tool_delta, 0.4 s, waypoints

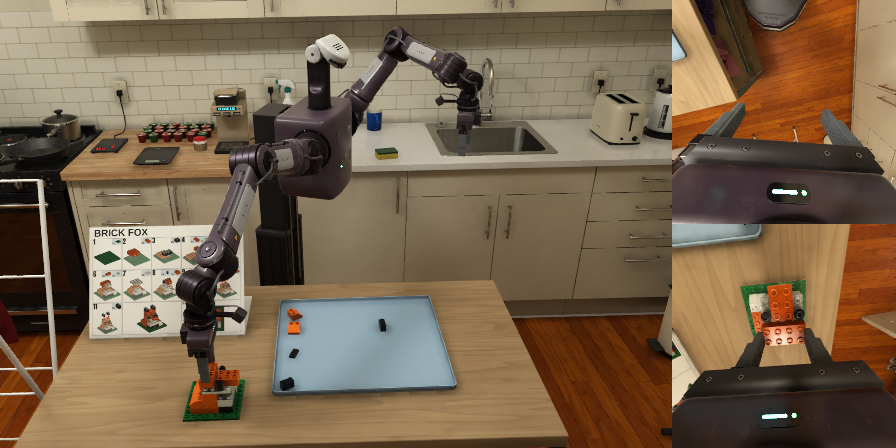R -303 881 1062, 0 100 0, 3 0 -100, 56. L 401 639 1837, 0 100 0, 30 0 95, 110. Base. Camera 993, -1 44 90, 100 2 0

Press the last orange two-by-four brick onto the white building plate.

R505500504500500500490 L500500500 B500500500
